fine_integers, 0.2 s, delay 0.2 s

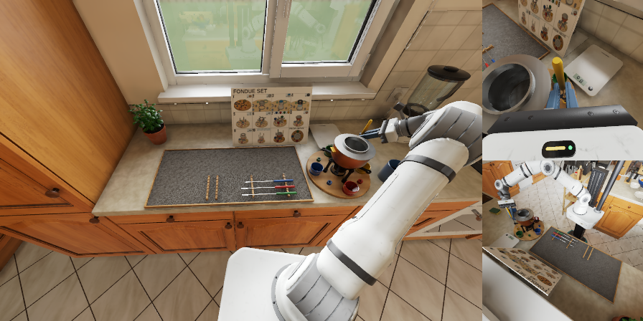R 661 -293 177, 37 63 -69, 87 -50 1, 10. Base. Camera 1 161 687, 66 9 -75, 13 -99 0
66065,-29271,17705,-22259,-12906,-9635,995,0,0,0

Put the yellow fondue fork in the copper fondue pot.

66000,-29333,17442,-22263,-12902,-9630,1695,5,1,0
